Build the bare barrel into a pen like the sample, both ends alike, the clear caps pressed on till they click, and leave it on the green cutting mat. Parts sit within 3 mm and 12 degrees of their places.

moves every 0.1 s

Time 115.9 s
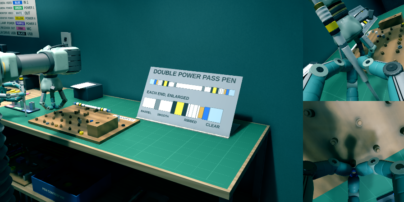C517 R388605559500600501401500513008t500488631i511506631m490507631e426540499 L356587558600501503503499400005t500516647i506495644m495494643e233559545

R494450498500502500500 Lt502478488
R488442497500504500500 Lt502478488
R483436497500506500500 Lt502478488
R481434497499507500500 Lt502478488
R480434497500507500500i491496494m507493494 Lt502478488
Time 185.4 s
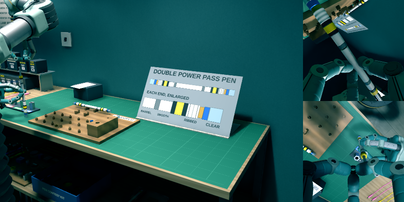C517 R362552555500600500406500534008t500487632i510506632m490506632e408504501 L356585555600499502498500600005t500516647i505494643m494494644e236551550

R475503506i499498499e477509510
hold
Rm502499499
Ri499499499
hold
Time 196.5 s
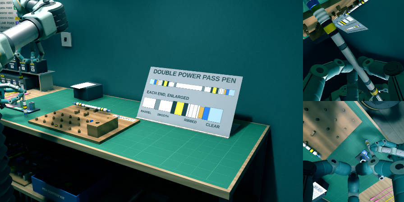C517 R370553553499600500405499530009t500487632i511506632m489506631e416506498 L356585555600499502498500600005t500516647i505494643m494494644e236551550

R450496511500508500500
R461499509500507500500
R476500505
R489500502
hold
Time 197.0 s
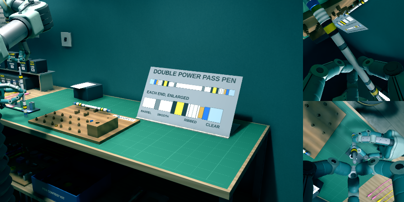C517 R357552557500600500407500537009t500487632i511506632m489506631e402506503 L356585555600499502498501600005t500516647i505494643m494494644e236551550

hold
hold
hold
hold
hold
R501499497
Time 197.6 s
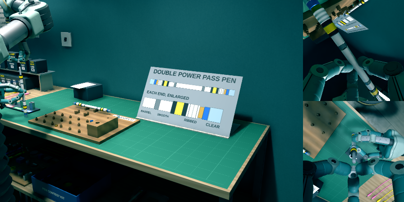C517 R357553557500600500407499537009t500487632i511506632m489506631e402506503 L356585555600499502498501600005t500516647i505494643m494494644e236551550

hold
hold
hold
R501499499
hold
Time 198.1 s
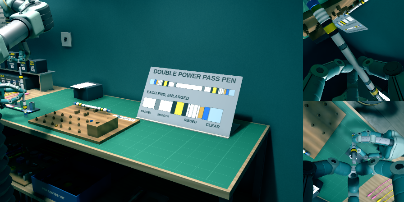C517 R357553556500600500407499537009t500487632i511506632m489506631e403506503 L356585555600499502498501600005t500516647i505494643m494494644e236551550

hold
R500501498
R500504498
R499508499
R499511499
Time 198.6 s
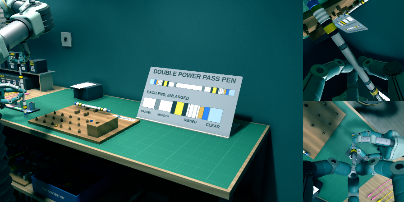C517 R357554556500600500407499537009t500487632i511506632m489506631e403507503 L356585555600499502498501600005t500516647i505494643m494494644e236551550

R500510499
R500509499
R501506499
R500507499
R500511498
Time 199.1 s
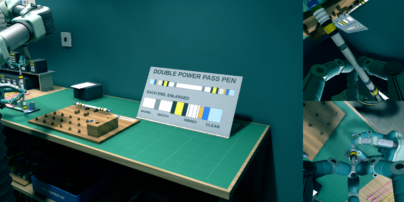C517 R357558557500600500407499537009t500487632i511506632m489506631e404510504 L356585555600499502498501600005t500516647i505494643m494494644e236551550

R500516498
R500519498
R500519498e502518504
R500513498i497497498m504496497e501514503
Re500509502
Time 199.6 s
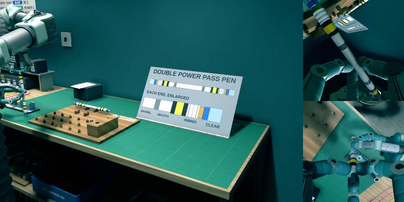C517 R357565556500600500407499537009t500487632i511506632m489507631e405515505 L356585555600499502498501600005t500516647i505494643m494494644e236551550

hold
hold
hold
Rt500503498i497498498m503497497
R501498499t500501499i499499499m501499499
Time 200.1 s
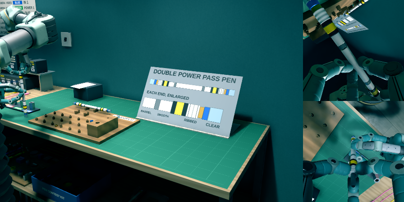C517 R357566556499600500407499537010t500487632i511506632m488506631e405516505 L356585555600499502498501600005t500516647i505494643m494494644e236551550

R501497499t500499500i501500500m499500500
R501494499t500498500i502501500m498501500
R500489499t500497500i503502500m497502500
R501481498500499500500t500496500i504502500m496502500
R502470497500494500500t500495500i504503500m496502500
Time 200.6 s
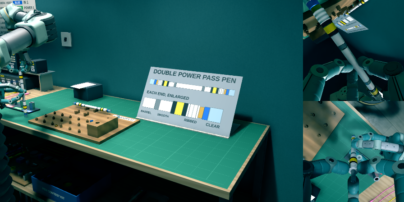C517 R357563557500600500407500536017t500483632i514507632m485508632e405514505 L356585555600499502498501600005t500516647i505494643m494494644e236551550

R506463494500488500500
R516468487500482500500m498501501
R526479478500479500500t500499501m499501501
R534493472500477500500
R537502470500476500500i501501500
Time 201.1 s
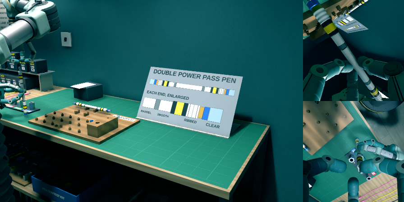C517 R364553551500600500401500514024t500479633i517509632m482510632e412506500 L356585555600499502498501600005t500516647i505494643m494494644e236551550

R536511471500476500500
R533519472500476500500
R530526474500477500500
R528531476500477500500
R527533477500477500500
